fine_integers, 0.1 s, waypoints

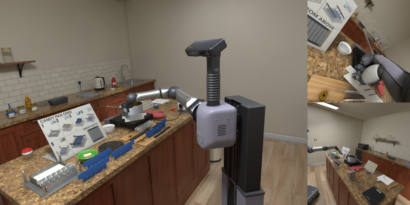R 486 -570 171, 6 -13 -99, 34 -93 15, 0, tips 12 33 103, 21 42 105, 6 43 105, -8 36 47. Base. Camera 459 944 657, -12 -96 -26, -99 14 -8
48555,-57039,17054,29528,5172,546,0,1227,3311,10343,2054,4173,10515,560,4295,10532,-818,3591,4689,0,0,0

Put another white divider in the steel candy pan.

48753,-57068,17054,29463,5386,457,0,1803,6215,8740,1502,2701,9788,338,2704,9494,-813,3500,4765,4172,1181,1262
